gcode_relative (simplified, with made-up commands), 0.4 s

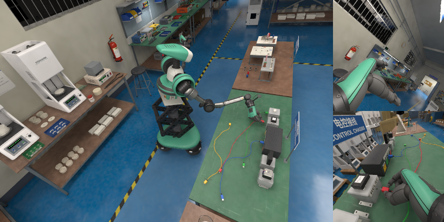R 600 -573 41, 51 -52 -69, -74 -67 -4, 1, tips 15 37 123, 16 60 124, 7 45 63, -10 43 56, -22 42 51. L 382 528 465, 70 71 -7, 64 -66 -39, 96, tips 15 12 123, 21 -106 124, 4 -106 125, -13 -107 122, -28 -104 102. Base. Camera -220 -1324 1170, 7 73 -68, 95 -26 -18

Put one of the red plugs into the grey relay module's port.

T1 G91 G1 X9.9 Y-8.4 Z0.0 A-0.1 B0.3 C0.2 S0.0
T2 G91 G1 X0.3 Y-0.1 Z-0.1
